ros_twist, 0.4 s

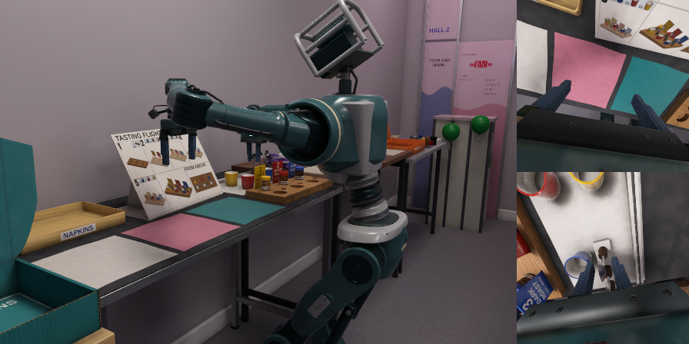R 575 -370 942, 0 0 -100, 100 -5 0, 32. L 452 268 1044, 0 0 -100, 0 -100 0, 110. Base. Camera -446 1303 1263, 50 -84 -19, -86 -51 0

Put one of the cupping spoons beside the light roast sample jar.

right_twist: {linear: {x: 0.000, y: 0.001, z: -0.072}, angular: {x: 0.00, y: 0.00, z: 0.00}}
right_gripper: {position: 0.032}
left_twist: {linear: {x: 0.000, y: 0.000, z: 0.000}, angular: {x: 0.00, y: 0.00, z: 0.00}}
left_gripper: {position: 0.110}
cmd_vel: {linear: {x: 0.000, y: 0.000}, angular: {z: 0.000}}
